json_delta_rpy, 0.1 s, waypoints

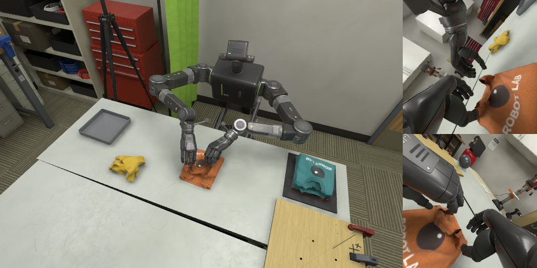R 668 -39 99, 21 0 -98, 81 56 17, 36, tips 15 21 124, 21 73 125, 4 72 125, -13 73 122, -28 75 109. L 628 58 89, 54 -1 -84, -68 59 -45, 32, tips 15 -23 125, 21 -70 125, 4 -70 126, -13 -71 122, -28 -73 109. Base. Camera 1294 264 1026, -63 -25 -73, -39 92 2

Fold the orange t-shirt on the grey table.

{"right": {"position": {"x": 3.1, "y": -0.6, "z": -16.4}, "rotation": {"roll": 0.1, "pitch": 0.0, "yaw": 0.0}, "grip": 0.38, "thumb": {"thumb_x": 0.0, "thumb_y": -0.3, "thumb_z": 0.0}, "index": {"index_x": 0.0, "index_y": 0.2, "index_z": 0.0}, "middle": {"middle_x": 0.0, "middle_y": 0.6, "middle_z": 0.2}, "ring": {"ring_x": 0.0, "ring_y": -0.1, "ring_z": 0.0}, "little": {"little_x": 0.1, "little_y": -0.2, "little_z": 0.0}}, "left": {"position": {"x": 9.9, "y": 0.0, "z": -17.3}, "rotation": {"roll": 0.4, "pitch": 0.6, "yaw": -0.2}, "thumb": {"thumb_x": 0.2, "thumb_y": 0.2, "thumb_z": 0.5}, "index": {"index_x": 0.0, "index_y": 0.2, "index_z": 0.2}, "middle": {"middle_x": 0.0, "middle_y": 0.3, "middle_z": -0.4}, "ring": {"ring_x": 0.0, "ring_y": 0.1, "ring_z": 0.0}, "little": {"little_x": 0.1, "little_y": 0.4, "little_z": 0.0}}}
